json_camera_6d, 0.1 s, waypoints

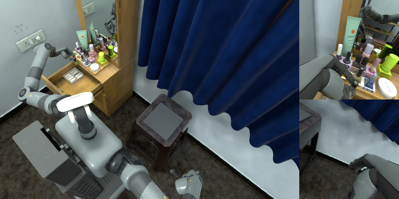R 227 478 1187, -12 50 86, 84 -41 35, 96, tips 17 -13 122, 29 106 123, 6 107 125, -18 107 121. L -567 -304 1438, 64 54 55, -11 77 -62, 0, tips 16 -35 123, 24 -57 125, 6 -45 64, -13 -42 57. Base. Camera 1365, 11 -50 -86
{"right": {"position": [0.227, 0.478, 1.187], "rotation": [-0.529, -0.762, 0.373, 0.841, -0.411, 0.353], "gripper": 0.096, "thumb": [0.017, -0.013, 0.122], "index": [0.029, 0.106, 0.123], "middle": [0.006, 0.107, 0.125], "ring": [-0.018, 0.107, 0.121]}, "left": {"position": [-0.567, -0.304, 1.438], "rotation": [0.758, -0.340, -0.558, -0.113, 0.773, -0.624], "gripper": 0.000, "thumb": [0.016, -0.035, 0.123], "index": [0.024, -0.057, 0.125], "middle": [0.006, -0.045, 0.064], "ring": [-0.013, -0.042, 0.057]}, "base": [0.000, 0.000, 0.000]}

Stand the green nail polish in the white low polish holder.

{"right": {"position": [0.227, 0.479, 1.187], "rotation": [-0.532, -0.761, 0.371, 0.839, -0.414, 0.354], "gripper": 0.096, "thumb": [0.017, -0.013, 0.122], "index": [0.029, 0.106, 0.124], "middle": [0.006, 0.107, 0.125], "ring": [-0.018, 0.107, 0.121]}, "left": {"position": [-0.584, -0.367, 1.443], "rotation": [0.755, -0.327, -0.569, -0.132, 0.774, -0.619], "gripper": 0.000, "thumb": [0.019, -0.043, 0.121], "index": [0.024, -0.049, 0.123], "middle": [0.006, -0.045, 0.064], "ring": [-0.013, -0.042, 0.057]}, "base": [0.000, 0.000, -0.001]}
